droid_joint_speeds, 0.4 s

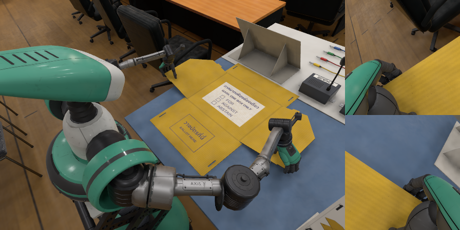R joints 80 42 -84 60 -122 83 -67, 618 -375 51, 7 24 -97, 2 -97 -23, 62, tips 15 8 125, 21 85 126, 4 85 125, -12 86 122, -28 87 109. L joints 66 43 -60 62 43 -88 106, 606 413 50, 8 -23 -97, 0 -97 23, 61, tips 15 -9 125, 21 -85 125, 4 -85 125, -13 -85 122, -26 -83 111. Torso joints 239. Base. Camera 66 -498 909, 31 57 -76, 80 -59 -12

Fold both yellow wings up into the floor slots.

[0.07, 0.04, 0.02, 0.10, 0.02, 0.11, 0.01, 0.50, 0.000, 0.014, 0.000, 0.000, -0.015, 0.000, 0.000, -0.015, 0.000, 0.000, -0.016, 0.000, 0.000, -0.014, 0.000, 0.04, 0.04, 0.03, 0.11, 0.01, -0.12, 0.00, 0.52, 0.000, -0.012, 0.000, 0.000, 0.017, 0.000, 0.000, 0.015, 0.000, 0.000, 0.015, 0.000, 0.000, 0.007, 0.000, 0.000, 0.000, 0.000, 0.000]
